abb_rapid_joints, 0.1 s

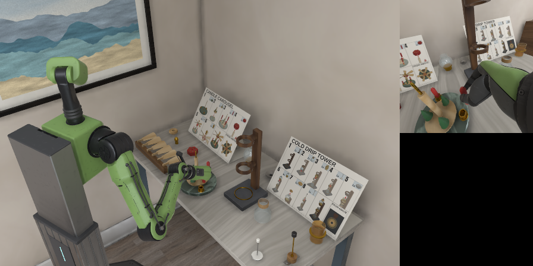R joints -13 28 126 -64 91, 474 -274 894, 56 36 -75, 54 -84 0, 5, tips 15 31 124, 16 59 125, 7 45 63, -10 43 56. Torso joints 717. Base. Camera -667 -1070 2052, 68 48 -55, 55 -83 -4
MoveAbsJ [-13.0,28.1,126.3,-64.0,90.9], vmax, fine, tool0;
g_MoveTo 5.2;
Set_thumb [15.4,31.4,123.8];
Set_index [15.8,58.6,125.2];
Set_middle [6.6,44.6,62.9];
Set_ring [-10.2,43.2,56.0];
Set_torso [717.4];
Set_base [0.0,0.0,0.0];

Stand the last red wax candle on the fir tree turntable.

MoveAbsJ [-12.9,22.8,121.6,-56.9,84.6], vmax, fine, tool0;
g_MoveTo 0.0;
Set_thumb [16.1,39.1,121.7];
Set_index [16.7,50.7,122.4];
Set_middle [6.6,44.7,62.9];
Set_ring [-10.2,43.3,56.0];
